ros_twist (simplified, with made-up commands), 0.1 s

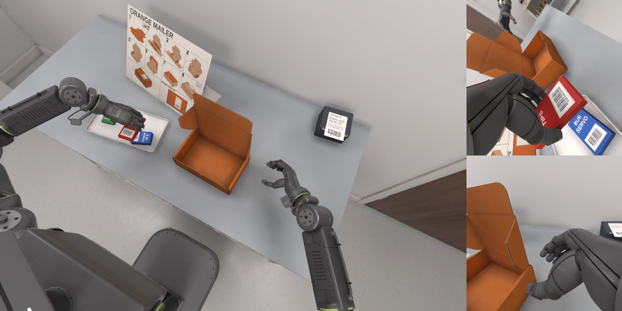R 524 -211 172, -3 77 -64, 99 12 9, 44, tips 13 11 104, 18 67 106, 3 68 105, -10 68 102, -24 70 92. L 466 291 138, 21 3 -98, -16 99 -1, 49, tips 12 -9 104, 18 -71 106, 4 -71 106, -10 -67 102, -23 -66 91. Base. Camera 265 -208 851, 35 16 -92, 47 -88 2

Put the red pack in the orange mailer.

right_twist: {linear: {x: 0.000, y: 0.000, z: 0.000}, angular: {x: 0.00, y: 0.00, z: 0.00}}
right_gripper: {position: 0.045}
right_thumb: {thumb_x: 0.000, thumb_y: 0.000, thumb_z: 0.000}
right_index: {index_x: 0.000, index_y: 0.000, index_z: 0.000}
right_middle: {middle_x: 0.000, middle_y: 0.000, middle_z: 0.000}
right_ring: {ring_x: 0.000, ring_y: 0.000, ring_z: 0.000}
right_little: {little_x: 0.000, little_y: 0.000, little_z: 0.000}
left_twist: {linear: {x: 0.030, y: -0.307, z: -0.003}, angular: {x: -0.01, y: -0.01, z: -0.05}}
left_gripper: {position: 0.034}
left_thumb: {thumb_x: 0.000, thumb_y: 0.000, thumb_z: 0.000}
left_index: {index_x: 0.000, index_y: 0.000, index_z: 0.000}
left_middle: {middle_x: 0.000, middle_y: 0.000, middle_z: 0.000}
left_ring: {ring_x: 0.000, ring_y: 0.000, ring_z: 0.000}
left_little: {little_x: 0.000, little_y: 0.000, little_z: 0.000}
cmd_vel: {linear: {x: 0.000, y: 0.000}, angular: {z: 0.00}}
